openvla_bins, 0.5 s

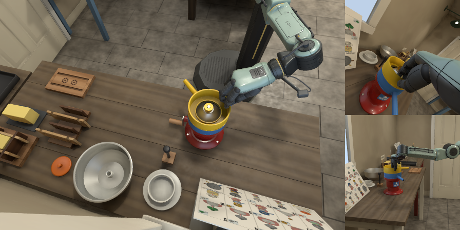R 199 -47 711, -33 47 82, -93 0 -38, 3, tips 19 44 149, 32 65 151, 7 67 151, -14 52 68. Base. Camera 847, -6 -46 -88

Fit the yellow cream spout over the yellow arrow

128 128 128 128 128 128 46 129 119 129 129 139 128 128 136 128 128 126 132 128 128 128
